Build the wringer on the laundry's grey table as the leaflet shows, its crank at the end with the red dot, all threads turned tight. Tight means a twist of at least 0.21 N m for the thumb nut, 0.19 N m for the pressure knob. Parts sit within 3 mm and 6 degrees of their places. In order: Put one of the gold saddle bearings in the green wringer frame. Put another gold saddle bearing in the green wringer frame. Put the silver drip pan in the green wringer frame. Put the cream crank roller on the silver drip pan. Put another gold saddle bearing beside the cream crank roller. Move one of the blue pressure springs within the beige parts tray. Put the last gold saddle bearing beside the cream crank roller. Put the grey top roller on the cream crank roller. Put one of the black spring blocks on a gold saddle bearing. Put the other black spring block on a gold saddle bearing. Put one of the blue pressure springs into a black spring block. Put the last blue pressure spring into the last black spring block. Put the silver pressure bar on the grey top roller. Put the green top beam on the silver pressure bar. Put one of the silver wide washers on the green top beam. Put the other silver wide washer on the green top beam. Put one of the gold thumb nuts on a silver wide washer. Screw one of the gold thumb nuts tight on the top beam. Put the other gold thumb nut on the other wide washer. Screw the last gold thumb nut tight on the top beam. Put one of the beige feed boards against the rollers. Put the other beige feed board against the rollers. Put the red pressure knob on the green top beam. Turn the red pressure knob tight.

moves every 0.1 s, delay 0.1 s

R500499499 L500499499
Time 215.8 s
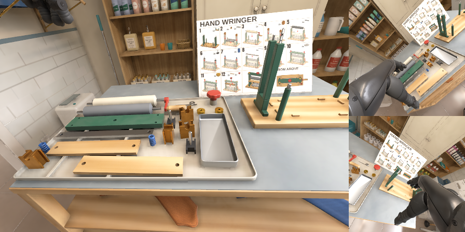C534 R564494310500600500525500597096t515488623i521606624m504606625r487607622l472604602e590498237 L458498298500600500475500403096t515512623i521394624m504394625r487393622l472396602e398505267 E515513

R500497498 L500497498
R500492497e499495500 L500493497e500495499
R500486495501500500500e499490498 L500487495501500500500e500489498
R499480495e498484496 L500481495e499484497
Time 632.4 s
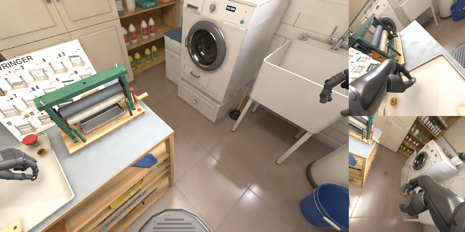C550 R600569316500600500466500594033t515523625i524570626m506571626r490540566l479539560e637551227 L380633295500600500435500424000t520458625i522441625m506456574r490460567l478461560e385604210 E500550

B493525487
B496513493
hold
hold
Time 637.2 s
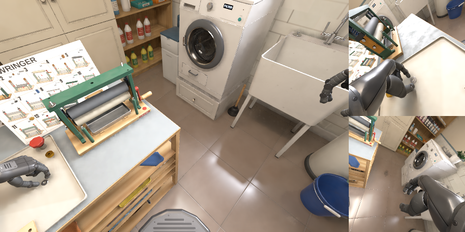C551 R600570315500600500465500594033t515523625i524570626m506571626r490540566l479539560e638551228 L380645295500600500435500424009t521469624i521434625m506456574r490460567l478461560e390607209 E500550

L500496501
L500491501
L500486501t500501500
L500485501
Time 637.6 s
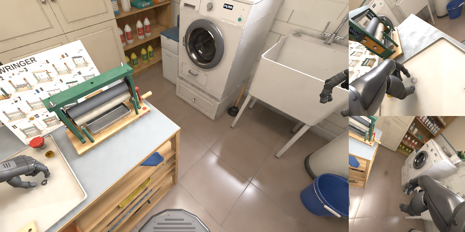C551 R600569315500600500465500594033t515523625i524570626m506571626r490540566l479539560e638551228 L380643295500600500435500424014t520474624i521433625m506456574r490460567l478461560e390607209 E500550

L500488501
hold
hold
hold
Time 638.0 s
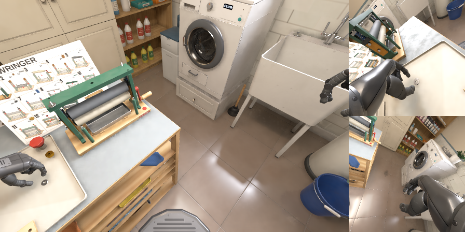C551 R600570315500600500465500594033t515523625i524570626m506571626r490540566l479539560e638551228 L380639295500600500435500424015t520475624i521433625m506456574r490460567l478461560e388606209 E500550

Li500499500
L500499501t499504501i499494502
Lt498515502i498483502
Lt497526501i496470500
Lt497529499i495470497
Lt498521498i496481497
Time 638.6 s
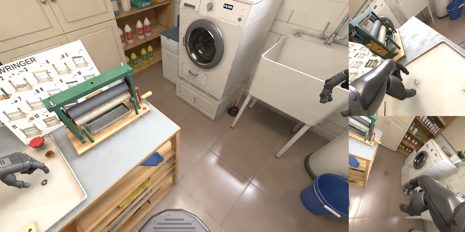C551 R600570315500600500465500594033t515523625i524570626m506571626r490540566l479539560e638551228 L380639295500600500435500424037t518488626i519416627m506456574r490460567l478461560e388605209 E500550

Lt498514497i498491498
Li499496499
hold
L500501500t500497501i500503501
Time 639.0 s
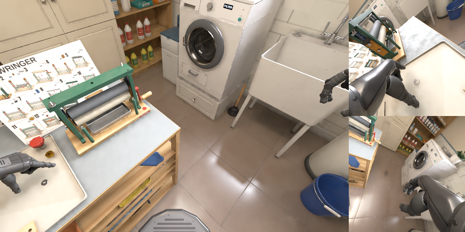C551 R600569315500600500465500594033t515523625i524570626m506571626r490540566l479539560e638551228 L380639295500600500435500424070t515511623i515395624m506456574r490460567l478461560e388605209 E500550

L504507499500501500500t500490501i500509501
L507513497t500489501i500511501
L507511497t500489500i500512499
L503505499t500491497i500513491
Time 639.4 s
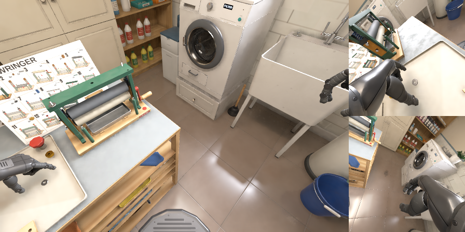C551 R600569315500600500465500594033t515523625i524570626m506571626r490540566l479539560e638551228 L382641294500600500435500424058t515503625i515404625m506456574r490460567l478461560e390606208 E500550

Lt500489491i500514484
Lt501487483i501511484
Li502509491
Lt501491490i501505497
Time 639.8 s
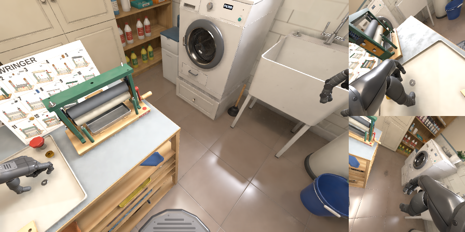C551 R600570315500600500465500594033t515523625i524570626m506571626r490540566l479539560e638551228 L382643293500600500435500424034t516489616i515422610m506456574r490460567l478461560e391607207 E500550

Lt500492497i500505500
Lt500497499i500504500
Lt500497500
Lt500498500
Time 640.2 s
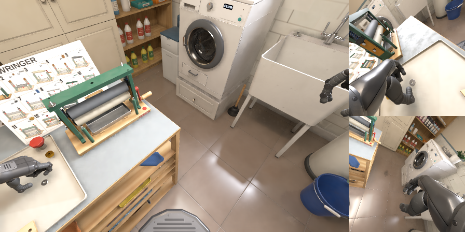C551 R600570315500600500465500594033t515523625i524570626m506571626r490540566l479539560e638551228 L382643293500600500435500424021t516479607i517429608m506456574r490460567l478461560e391607207 E500550

Lt500500499
L500503501t500499499i500503499m500500499r500500498l500500499
L500511501t500499500i500499500m500501500r500500499l501500500
L500517501i500499500
